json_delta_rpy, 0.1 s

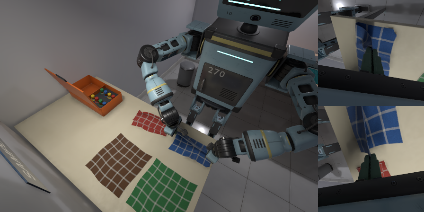R 396 -106 99, -28 12 -95, 96 1 -28, 2. L 395 114 82, -29 -14 -95, 95 -18 -27, 2. Base. Camera 855 31 831, -58 -33 -74, -54 84 6

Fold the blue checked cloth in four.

{"right": {"position": {"x": -0.3, "y": 2.8, "z": 4.7}, "rotation": {"roll": 0.1, "pitch": -1.0, "yaw": 0.0}, "grip": 0.00}, "left": {"position": {"x": -0.8, "y": 2.3, "z": 1.1}, "rotation": {"roll": 0.1, "pitch": -0.9, "yaw": 0.0}, "grip": 0.00}}
